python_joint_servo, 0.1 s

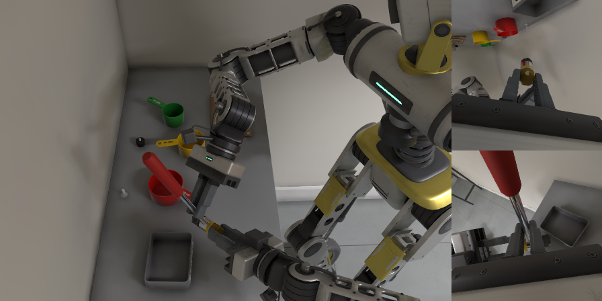R joints 60 29 -58 110 40 -73 -123, 537 -30 222, 65 38 -65, 28 -92 -26, 11. L joints 55 42 -69 95 -55 28 -88, 509 14 179, 28 -92 -26, 91 17 38, 24. Torso joints 403. Base. Camera 749 478 991, -33 -59 -73, -88 48 0
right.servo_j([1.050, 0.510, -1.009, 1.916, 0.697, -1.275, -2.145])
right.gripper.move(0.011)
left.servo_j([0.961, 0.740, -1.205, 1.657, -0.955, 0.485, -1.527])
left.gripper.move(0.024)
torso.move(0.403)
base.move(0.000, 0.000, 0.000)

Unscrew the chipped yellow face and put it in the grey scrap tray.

right.servo_j([1.050, 0.511, -1.008, 1.919, 0.696, -1.274, -2.144])
right.gripper.move(0.000)
left.servo_j([1.023, 0.758, -1.291, 1.662, -0.863, 0.448, -1.158])
left.gripper.move(0.000)
